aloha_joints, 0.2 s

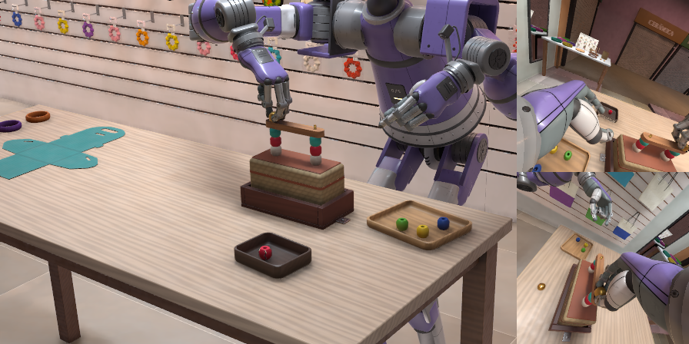R joints 130 31 -80 90 104 -67 -13, 541 6 203, 0 -1 -100, 29 96 -1, 15, tips 15 32 124, 24 61 125, 6 62 125, -10 41 64. L joints 47 56 16 125 73 -70 69, 512 260 226, 30 -76 -57, -93 -37 0, 22, tips 15 -21 124, 15 -73 125, 6 -43 74, -10 -40 66. Torso joints 325. Base. Camera 1856 1077 736, -71 -60 -36, -63 77 -5
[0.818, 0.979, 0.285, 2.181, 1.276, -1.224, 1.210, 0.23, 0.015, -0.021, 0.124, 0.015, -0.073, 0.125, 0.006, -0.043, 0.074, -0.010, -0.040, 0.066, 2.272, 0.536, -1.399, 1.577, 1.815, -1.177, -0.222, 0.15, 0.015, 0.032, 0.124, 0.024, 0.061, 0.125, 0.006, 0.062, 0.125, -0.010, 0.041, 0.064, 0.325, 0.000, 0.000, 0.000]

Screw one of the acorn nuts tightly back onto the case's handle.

[0.823, 0.982, 0.284, 2.181, 1.277, -1.226, 1.213, 0.23, 0.015, -0.022, 0.124, 0.015, -0.072, 0.125, 0.006, -0.044, 0.074, -0.010, -0.040, 0.065, 2.399, 0.568, -1.539, 1.760, 1.554, -1.103, 0.430, 0.00, 0.017, 0.047, 0.119, 0.023, 0.056, 0.123, 0.006, 0.054, 0.122, -0.010, 0.041, 0.061, 0.324, 0.000, 0.000, 0.000]
